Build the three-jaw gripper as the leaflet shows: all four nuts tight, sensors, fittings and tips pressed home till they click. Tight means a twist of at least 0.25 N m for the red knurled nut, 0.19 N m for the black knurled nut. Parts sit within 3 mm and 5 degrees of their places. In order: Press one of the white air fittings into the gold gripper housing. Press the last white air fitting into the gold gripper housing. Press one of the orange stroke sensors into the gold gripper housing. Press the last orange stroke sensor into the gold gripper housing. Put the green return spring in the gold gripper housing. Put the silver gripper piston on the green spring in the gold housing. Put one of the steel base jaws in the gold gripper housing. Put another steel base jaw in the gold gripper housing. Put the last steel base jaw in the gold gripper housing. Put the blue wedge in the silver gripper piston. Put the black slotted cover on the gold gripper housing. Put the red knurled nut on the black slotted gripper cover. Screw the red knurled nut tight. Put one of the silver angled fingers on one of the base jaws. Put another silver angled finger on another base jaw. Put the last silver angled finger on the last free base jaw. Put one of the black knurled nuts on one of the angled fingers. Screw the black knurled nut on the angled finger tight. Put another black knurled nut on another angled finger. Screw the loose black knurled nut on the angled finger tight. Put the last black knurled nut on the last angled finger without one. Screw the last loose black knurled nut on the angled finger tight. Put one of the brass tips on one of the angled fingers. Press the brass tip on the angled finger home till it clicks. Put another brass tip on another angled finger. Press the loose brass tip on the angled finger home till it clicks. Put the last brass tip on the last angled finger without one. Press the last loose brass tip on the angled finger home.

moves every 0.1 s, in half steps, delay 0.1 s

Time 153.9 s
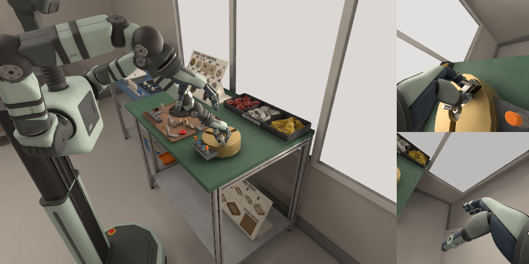C532 R493570400500600500600500505081t513490603i518589604m503589605r489590602e401525378 L518663491512599501401512497015t512476604i520448605m505448605r492464546e442564498

L492498499499500504500
L494498500499500508500
L497500501500502513500
L499502502500502513500
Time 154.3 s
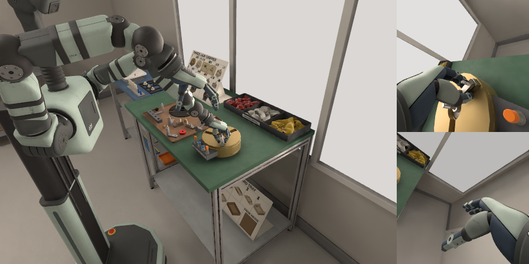C532 R493570400500600500600500505081t513490603i518589604m503589605r489590602e401525378 L517663491507600500400507498015t512476604i520448605m505447605r492464546e442564499

L499502502500500513500
L499502502499500508500
L502502501
L500504500
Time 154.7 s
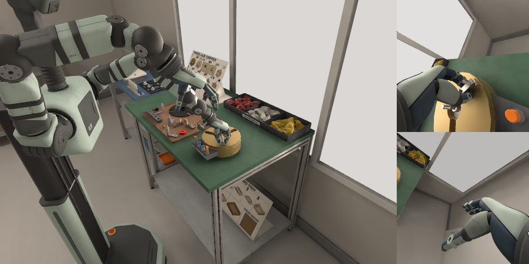C532 R493570400500600500600500505081t513490603i518589604m503589605r489590602e401525378 L517663491500600500400500498015t512475604i520448605m505447605r492464546e442565499

L500504500500500500500
Lt503487496m499507496
hold
L498502499
